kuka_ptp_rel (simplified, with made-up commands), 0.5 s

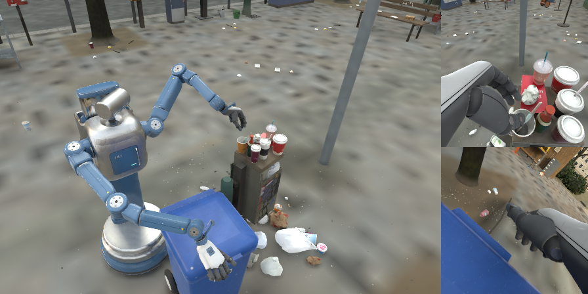R joints 78 -6 -81 39 47 -56 46, 992 147 862, 5 1 -100, 99 12 5, 0, tips 92 136 113, 33 103 143, 7 107 152, -18 99 145, -44 88 125. L joints 49 136 -48 127 74 -78 139, 359 798 1192, 48 19 -86, 47 -88 7, 29, tips 21 -41 176, 33 -92 178, 9 -92 177, -14 -57 94, -30 -55 85. Torso joints 331. Camera 1695 -357 2369, -64 47 -61, 58 82 2

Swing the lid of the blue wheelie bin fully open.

R: PTP_REL {A1 -0.91, A2 -0.18, A3 -0.42, A4 0.68, A5 -1.10, A6 0.16, A7 1.37}
L: PTP_REL {A1 0.03, A2 0.01, A3 -0.11, A4 0.03, A5 -0.06, A6 0.06, A7 0.02}
L: GRIP(29.7)
